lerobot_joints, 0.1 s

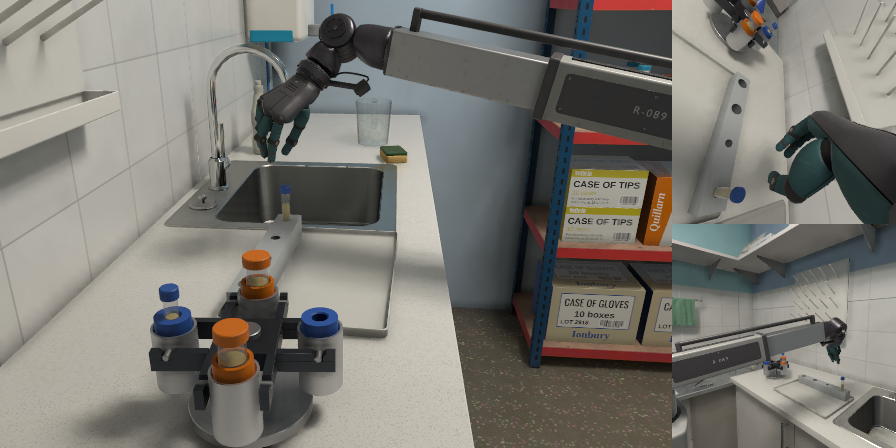R joints 22 100 237 32 -72 -83, 819 -212 203, 28 -22 -93, 62 78 1, 29, tips 15 26 122, 24 70 123, 7 69 123, -8 31 78, -18 32 70. Torso joints 680. Base. Camera 691 819 465, 2 -93 -37, -100 -2 0
{"j1.pos": 22.0, "j2.pos": 99.9, "j3.pos": 236.5, "j4.pos": 31.9, "j5.pos": -71.9, "j6.pos": -82.9, "grip.pos": 31, "thumb_x.pos": 15.0, "thumb_y.pos": 25.9, "thumb_z.pos": 122.2, "index_x.pos": 23.9, "index_y.pos": 69.5, "index_z.pos": 123.0, "middle_x.pos": 6.5, "middle_y.pos": 69.4, "middle_z.pos": 123.2, "ring_x.pos": -8.4, "ring_y.pos": 31.2, "ring_z.pos": 77.9, "little_x.pos": -18.5, "little_y.pos": 32.2, "little_z.pos": 70.1, "t1.pos": 680.5, "forward.pos": 0.0, "left.pos": 0.0, "turn_left.pos": 0.0}

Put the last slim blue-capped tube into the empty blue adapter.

{"j1.pos": 24.6, "j2.pos": 98.1, "j3.pos": 238.6, "j4.pos": 32.1, "j5.pos": -70.6, "j6.pos": -84.6, "grip.pos": 31, "thumb_x.pos": 14.8, "thumb_y.pos": 26.3, "thumb_z.pos": 122.3, "index_x.pos": 23.8, "index_y.pos": 68.8, "index_z.pos": 123.0, "middle_x.pos": 6.5, "middle_y.pos": 69.5, "middle_z.pos": 123.2, "ring_x.pos": -8.4, "ring_y.pos": 31.0, "ring_z.pos": 76.7, "little_x.pos": -18.2, "little_y.pos": 32.4, "little_z.pos": 70.2, "t1.pos": 680.4, "forward.pos": 0.1, "left.pos": 0.0, "turn_left.pos": 0.0}
